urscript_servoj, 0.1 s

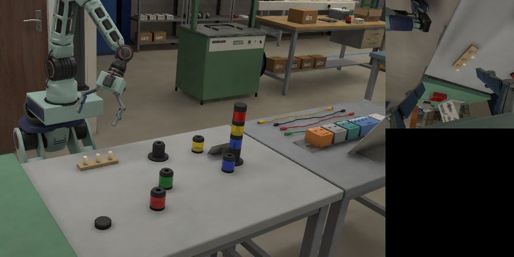R joints -6 4 23 137 -48 56 -68, 361 -9 153, 22 -56 -80, 78 59 -20, 138. Torso joints 296. Camera 1756 -725 787, -70 61 -39, 63 78 8
servoj([-0.1075, 0.0759, 0.3999, 2.3882, -0.8367, 0.9776, -1.1858])
rq_move(0)
set_torso([0.296])

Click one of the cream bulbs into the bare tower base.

servoj([0.0565, 0.1262, 0.5447, 2.3786, -0.8606, 0.9576, -0.8708])
